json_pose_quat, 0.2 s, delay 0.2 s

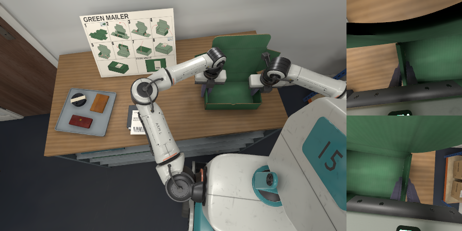R 498 -76 41, 18 -8 -98, 8 -99 9, 15. L 482 163 17, -6 4 -100, 8 -100 -4, 14. Base. Camera 46 234 819, 35 9 -93, 11 -99 -5
{"right": {"position": [0.498, -0.076, 0.041], "rotation": [0.042, 0.994, 0.042, 0.087], "gripper": 0.015}, "left": {"position": [0.482, 0.163, 0.017], "rotation": [0.019, -0.999, -0.042, 0.027], "gripper": 0.014}, "base": [0.000, 0.000, 0.000]}

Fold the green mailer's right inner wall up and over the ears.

{"right": {"position": [0.498, -0.077, 0.014], "rotation": [0.050, 0.994, 0.043, 0.090], "gripper": 0.011}, "left": {"position": [0.481, 0.164, 0.015], "rotation": [0.035, -0.998, -0.043, 0.029], "gripper": 0.009}}
